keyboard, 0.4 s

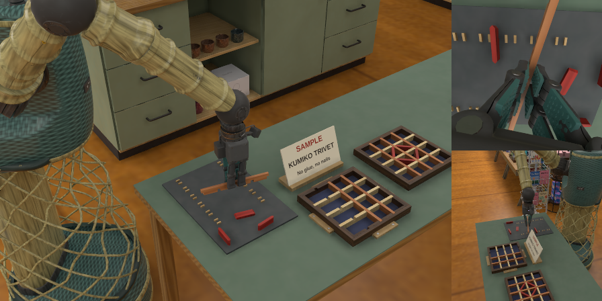R -4 913 1107, 1 100 0, 34 0 -94, 7. Base. Camera 982, -2 59 81, 100 3 0

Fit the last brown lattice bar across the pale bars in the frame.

> d58 r8 s15 e16 x7
